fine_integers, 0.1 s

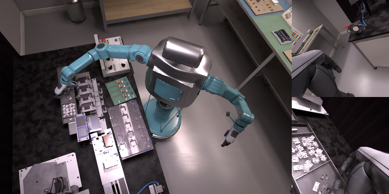R 464 -670 336, -1 0 -100, 90 -44 -1, 14, tips 17 27 106, 17 68 107, 7 44 74. L 265 465 424, 0 0 -100, -100 -1 0, 39, tips 15 -10 124, 15 -84 125, 6 -44 74. Base. Camera 798 84 1634, -42 -15 -89, -45 89 6
46390,-67023,33573,-26651,-16523,60,1370,1699,2744,10618,1709,6833,10746,660,4394,7431,26511,46525,42440,-22285,22116,-65,3905,1508,-984,12411,1480,-8398,12527,609,-4379,7411,0,0,0

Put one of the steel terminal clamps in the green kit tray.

46373,-67046,33578,-26649,-16527,63,802,1726,2912,10597,1809,6333,10746,659,4388,7435,26506,46524,42438,-22293,22126,-39,3922,1443,-928,12413,1492,-8342,12528,611,-4380,7422,-7,-8,-2
